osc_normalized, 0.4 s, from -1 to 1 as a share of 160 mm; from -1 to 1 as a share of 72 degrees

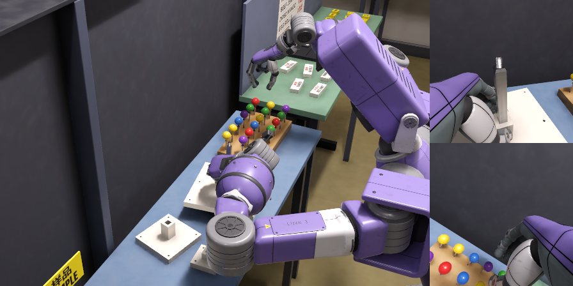R 560 -329 217, 0 0 -100, 100 0 0, 28, tips 15 25 124, 24 68 125, 6 68 125, -10 40 66. L 518 -3 95, 8 -49 -87, -99 -16 0, 20, tips 15 -31 123, 23 -66 124, 6 -66 125, -11 -43 56. Camera 50 1063 980, 36 -75 -55, -90 -44 2

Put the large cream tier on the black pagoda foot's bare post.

[0.000, 0.000, 0.000, 0.000, 0.000, 0.000, 0.41, 0.000, 0.000, 0.000, 0.000, 0.000, 0.000, 0.000, 0.000, 0.000, 0.000, 0.000, 0.000, 0.001, -0.003, -0.025, 0.000, 0.000, 0.000, 0.89, -0.014, 0.082, 0.043, 0.001, -0.035, 0.014, 0.006, -0.046, 0.028, 0.000, 0.000, 0.000]
